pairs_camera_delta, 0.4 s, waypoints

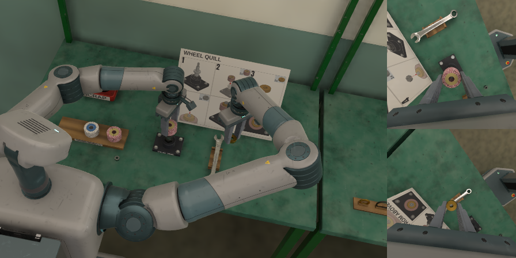R 137 29 1546, -8 57 82, -84 40 -36, 32. L -88 -9 1616, -9 58 81, -51 68 -54, 55. Base. Camera 1442, 8 -58 -81

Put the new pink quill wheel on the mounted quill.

R: position x=+0 y=+0 z=+0 grip=-10 | L: position x=-3 y=+16 z=+23 rotation rx=+0.1 ry=+0.0 rz=+0.0 grip=-10 | base forward=+0 left=+0 turn_left=+0.0
